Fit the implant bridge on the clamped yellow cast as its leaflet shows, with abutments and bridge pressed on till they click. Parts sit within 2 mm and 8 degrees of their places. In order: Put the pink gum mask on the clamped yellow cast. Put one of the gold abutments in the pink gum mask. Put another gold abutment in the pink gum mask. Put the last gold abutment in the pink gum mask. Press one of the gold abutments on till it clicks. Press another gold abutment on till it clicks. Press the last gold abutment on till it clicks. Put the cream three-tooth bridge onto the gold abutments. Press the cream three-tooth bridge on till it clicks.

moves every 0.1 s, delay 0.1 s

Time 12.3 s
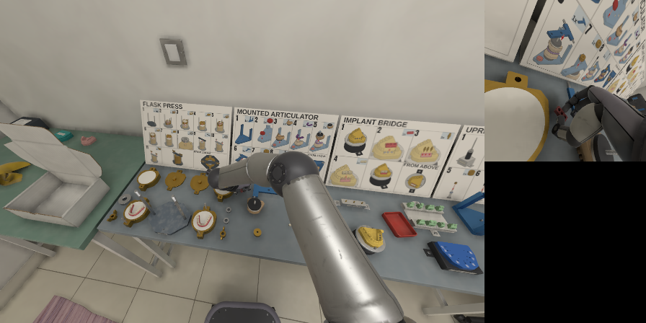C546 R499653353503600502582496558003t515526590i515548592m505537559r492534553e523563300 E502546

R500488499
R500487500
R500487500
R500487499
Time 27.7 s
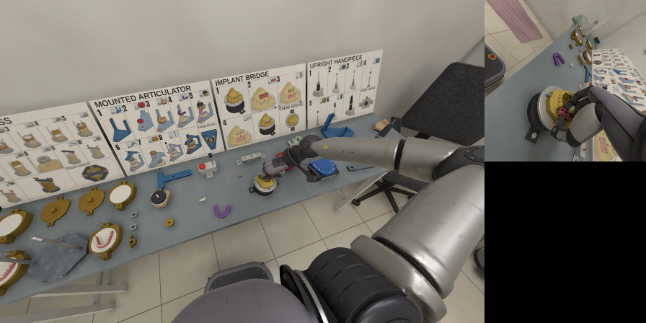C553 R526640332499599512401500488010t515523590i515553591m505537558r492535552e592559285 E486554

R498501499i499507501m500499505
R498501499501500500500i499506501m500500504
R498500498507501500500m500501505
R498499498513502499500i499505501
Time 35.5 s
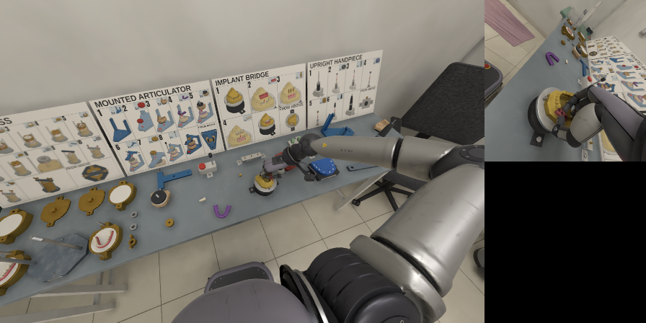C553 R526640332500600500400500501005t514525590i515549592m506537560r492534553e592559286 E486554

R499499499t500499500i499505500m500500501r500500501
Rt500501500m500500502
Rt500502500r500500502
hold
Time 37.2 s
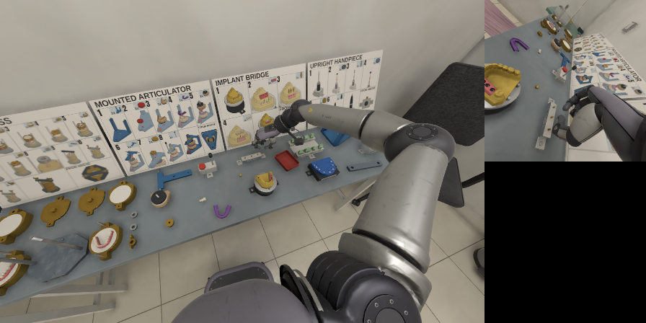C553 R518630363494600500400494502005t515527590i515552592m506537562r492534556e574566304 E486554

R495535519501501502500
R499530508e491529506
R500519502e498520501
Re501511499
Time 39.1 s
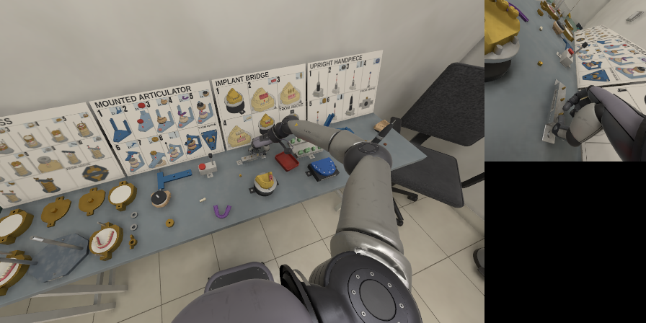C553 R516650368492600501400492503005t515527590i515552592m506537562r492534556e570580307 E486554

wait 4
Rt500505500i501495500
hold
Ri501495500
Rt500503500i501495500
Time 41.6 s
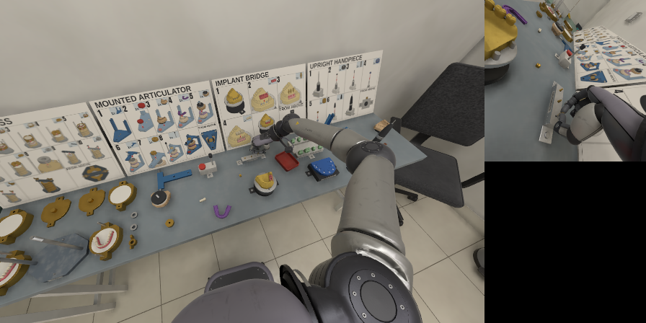C553 R516646367492600501400492503000t514531590i516545592m506537561r492534554e572577306 E486554

R507451472499500500500
R511457457
R515471443
R517485435
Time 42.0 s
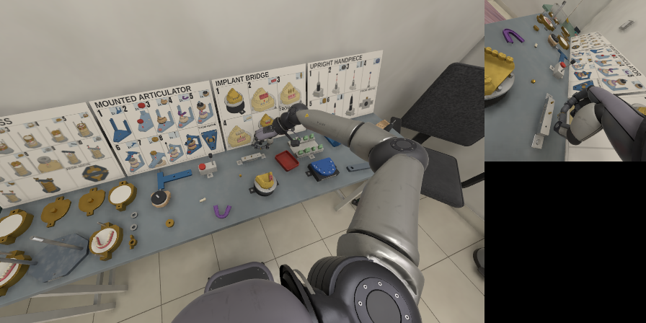C553 R519631358492600501400492504000t514531590i516545592m506537561r492534554e584569297 E486554

R516497435
R514505440
R510512454
R507517469
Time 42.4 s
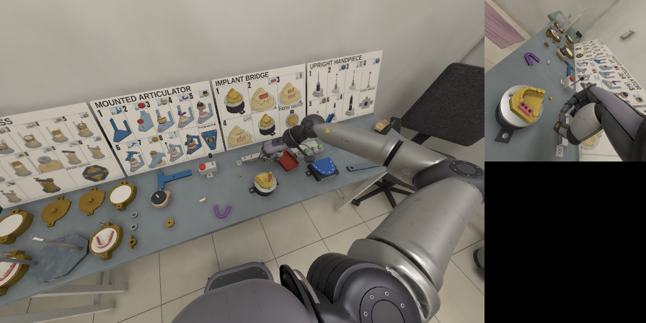C553 R524630338492600501400492504000t514531590i516545592m506537561r492534554e596571282 E486554

R503514484
hold
hold
hold
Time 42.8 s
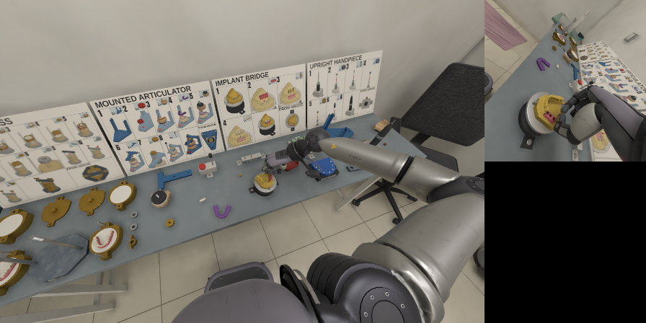C553 R526634332492600500400492504000t514531590i516545592m506537561r492534554e598572279 E486554

hold
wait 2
R499500496t501502499
R500501492m500500499r500500499
R500502491
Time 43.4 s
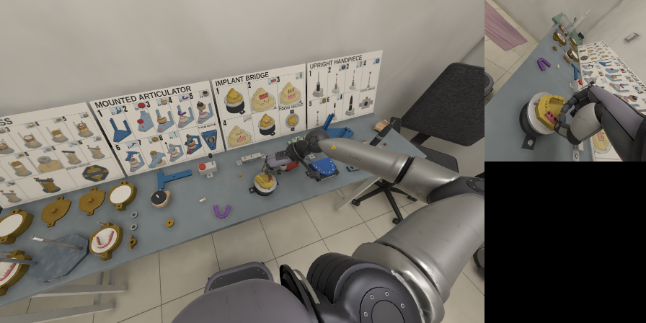C553 R526634332492600500400492503000t515531590i516545592m506537560r492534554e598572279 E486554

R500504492
R499505495i500498499
R499506497
R499505499
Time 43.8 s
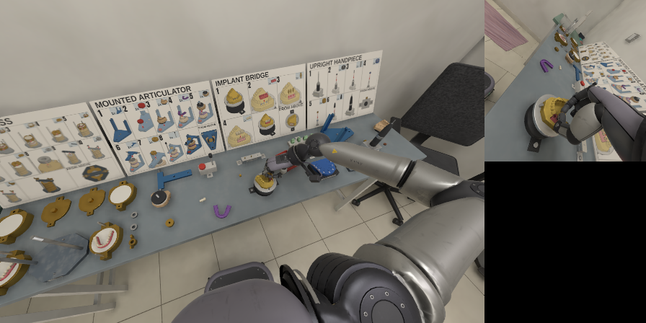C553 R526635329492600500400492503000t515531590i516545592m506537560r492534553e599573278 E486554

R499505500
R499505500
R499505500
R499504499
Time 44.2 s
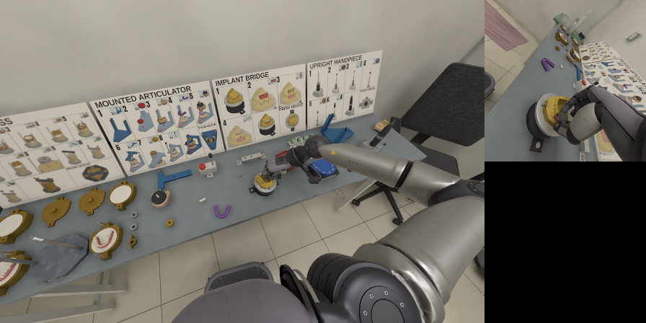C553 R526637329492600500400492503000t515531590i516545592m506537560r492534553e599573278 E486554

R499503499
hold
hold
R500500500
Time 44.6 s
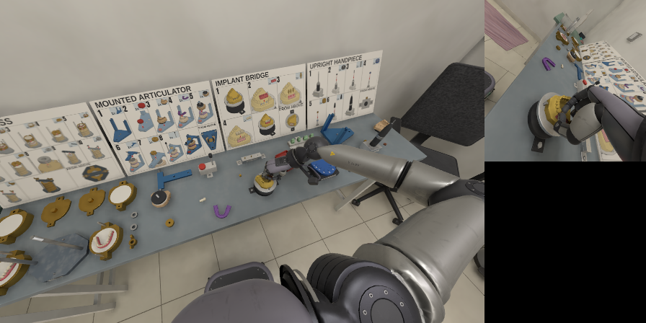C553 R526639329492600500400492503000t515531590i516545592m506537560r492534553e598573278 E486554

hold
hold
hold
Rt500501500i500499500
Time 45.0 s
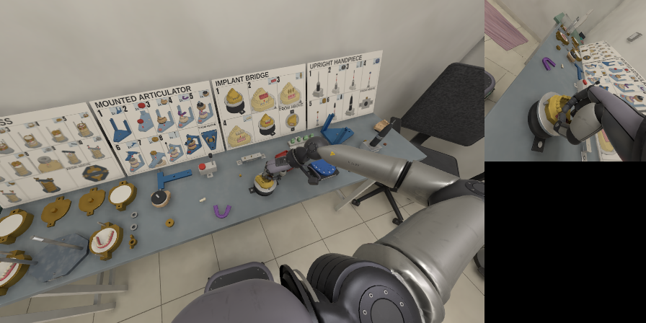C553 R526639329492600500400492503000t515531590i516545592m506537560r492534553e599573278 E486554

Rt500499500i500499500
Rt500498500i500502500
Rt500497500i500503500
Rt500496500i499504500
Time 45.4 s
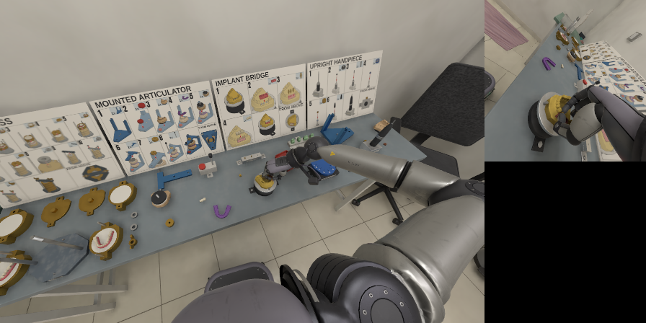C553 R526639329492600500400492503000t515529590i516546592m506537560r492534553e598573278 E486554

Rt500497500i499506500
Rm500500501r500500501
Rm500500502r500500502
hold
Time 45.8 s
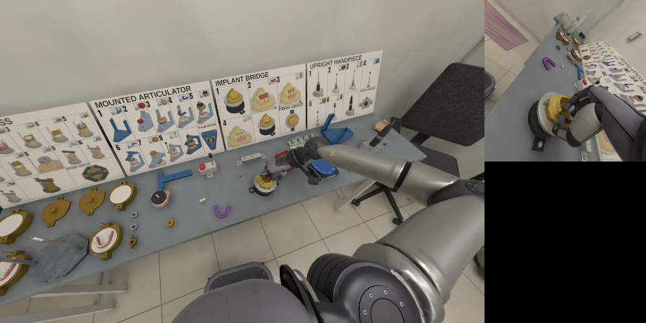C553 R526639329492600500400492503005t515527590i515552592m506537561r492534554e598573278 E486554

hold
Rm499500501
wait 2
R499493499
R498487501
R495478507
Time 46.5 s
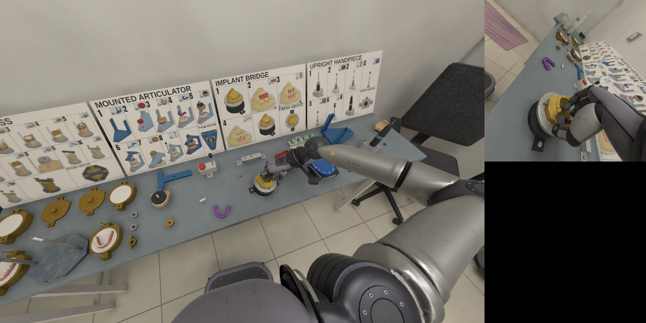C553 R526638329492600500400492503006t515526590i515552592m505536562r492534555e599573278 E486554

R491473516
R484476531
R478482544
R474490554
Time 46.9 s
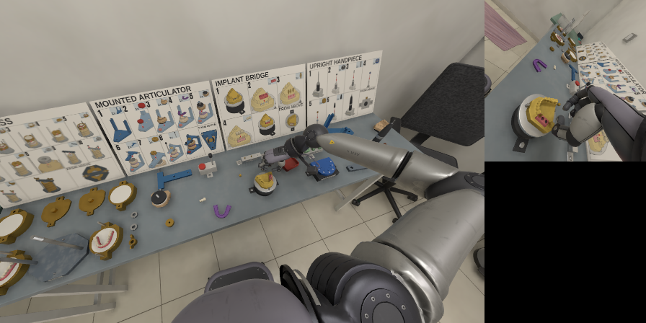C553 R523630336492600500400492503006t515526590i515552592m505536562r492534555e597571282 E486554

R472497557
R472506557
R473517553
R478530542
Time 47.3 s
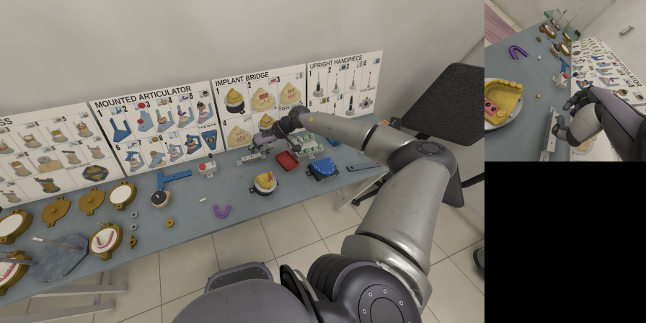C553 R514630354492600499400492503006t515526590i515552592m505536562r492534555e584568297 E486554

R484541530
R491543517
R496539508
R499529503
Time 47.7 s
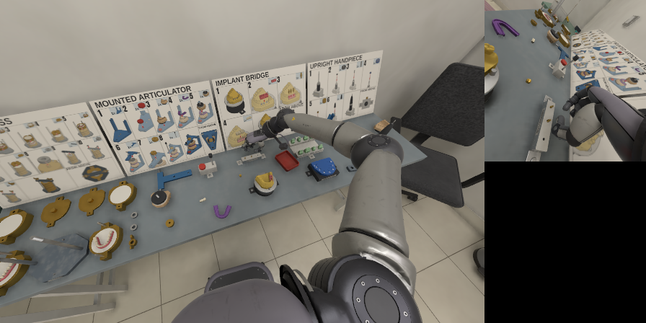C553 R509644365491600499400491503006t515526590i515552592m505536562r492534555e570575307 E486554

R499520500
R500513499
R499509499501500500500
hold
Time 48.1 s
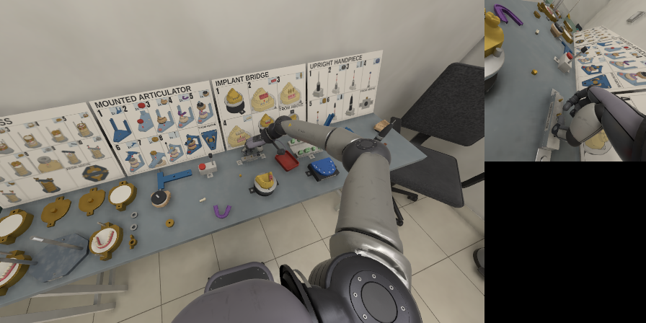C553 R509649365491600500400491503006t515526590i515552592m505536562r492534555e569578308 E486554

hold
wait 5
Rt500505500i501495500
R500500499
Ri501494500
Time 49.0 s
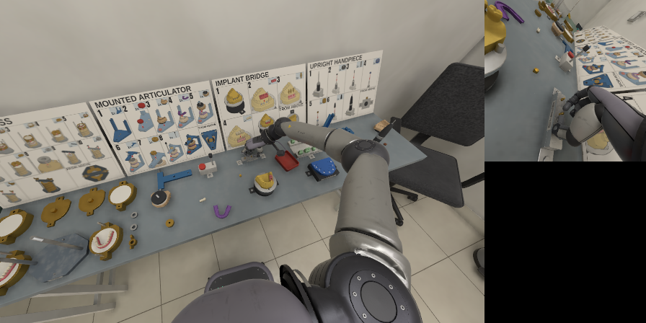C553 R509650365491600500400491503002t515529590i515550592m505536562r492534555e569579308 E486554

Rt499503500i500494499
Ri500495499
Rt500498500i500499500
Ri500500499
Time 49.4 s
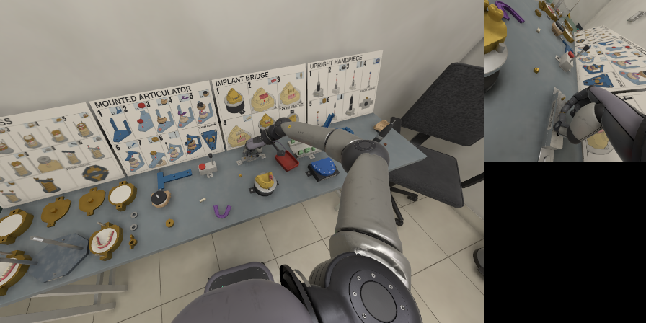C553 R509651365491600500400491503000t514531591i516545592m505536562r492534555e569579308 E486554

Rm500500499r500500499
Rt500501499i500498499
R499499499
hold
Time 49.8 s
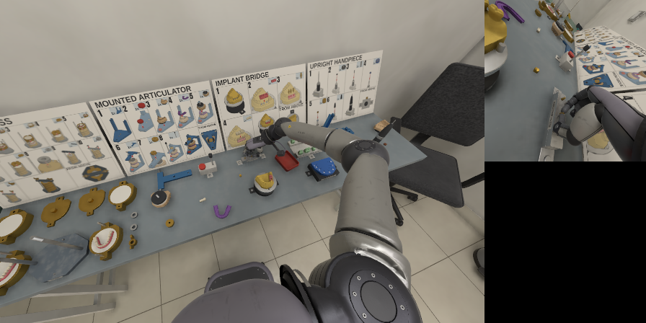C553 R509651365491600500400491503000t515530590i516545591m505536561r492534554e569579308 E486554

Rt500501500
hold
hold
hold
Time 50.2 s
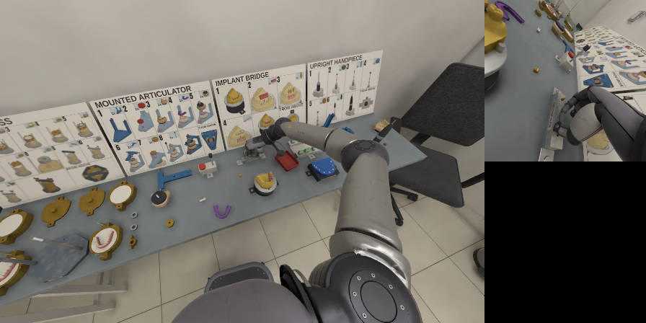C553 R509651365491600500400491503000t514530590i516545592m505536561r492534554e569579308 E486554

hold
R499496499
R499493499
R500486499
R500478498
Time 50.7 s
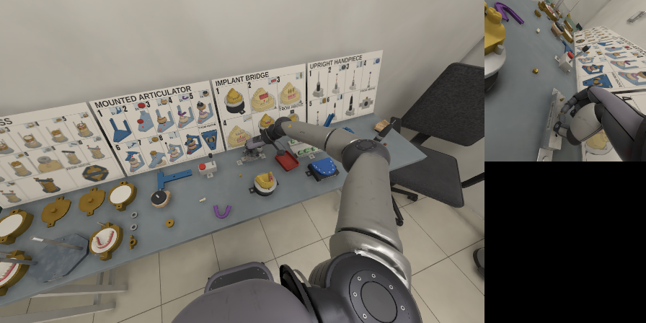C553 R509649365491600501400491503000t514530590i516545592m505536561r492534554e569578308 E486554

R502465495
R504454489
R511451476
R519456462e541481470
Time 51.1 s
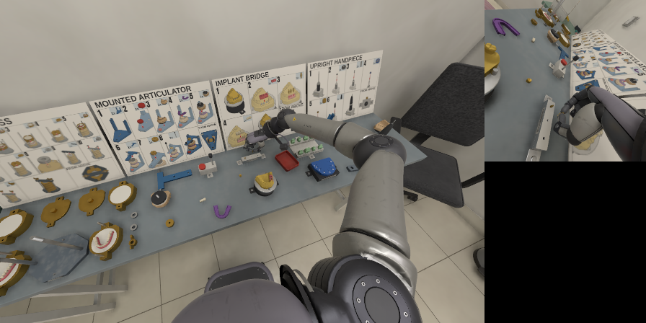C553 R510638363491600501400491503000t514530590i516545592m505536561r492534554e572573306 E486554

R526470449
R530484442
R530497442
R527505447
